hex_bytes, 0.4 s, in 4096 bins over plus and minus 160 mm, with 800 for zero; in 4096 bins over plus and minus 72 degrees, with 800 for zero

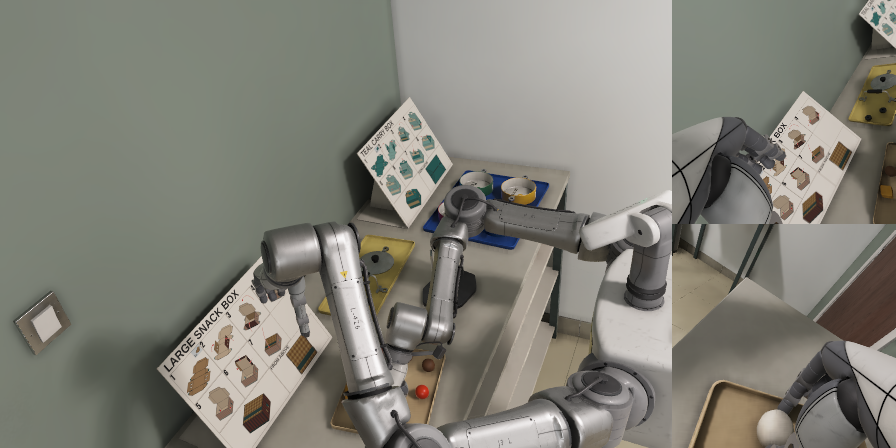R -49 1167 894, 0 100 0, -63 0 -78, 19, tips 14 24 134, 16 73 136, 7 47 74, -10 44 66. L -195 744 829, 0 100 1, 53 0 -85, 104, tips 9 10 133, 25 -112 135, 6 -113 135, -11 -113 131. Base. Camera 1995, -9 56 82, 99 15 0

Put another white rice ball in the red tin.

7B072655380180182BF538008008008008008008008008008008008007FC802801800800800000800800800800800800800800800800800800800800800
